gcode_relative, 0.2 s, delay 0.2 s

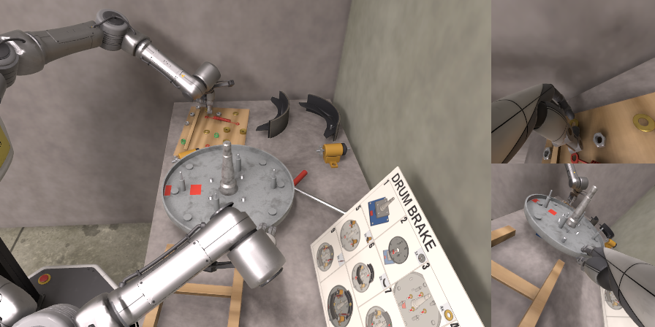R 729 -197 79, 0 1 -100, 18 98 1, 39, tips 31 105 101, 29 155 105, 5 166 110, -19 156 105. L 604 592 11, 0 0 -100, 23 -97 0, 6, tips 17 -35 122, 18 -68 123, 7 -47 74, -11 -44 66. Base. Camera 683 -665 804, 4 76 -65, 100 -5 0

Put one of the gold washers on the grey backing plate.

T1 G91 G1 X0.0 Y0.0 Z0.0 A0.0 B0.0 C0.0 S37.5
T2 G91 G1 X0.7 Y-14.8 Z18.5 A0.0 B0.0 C-2.5 S0.0
T2 M100 (middle) 0.0 0.0 -0.9
T2 M100 (ring) 0.0 -0.5 -1.0
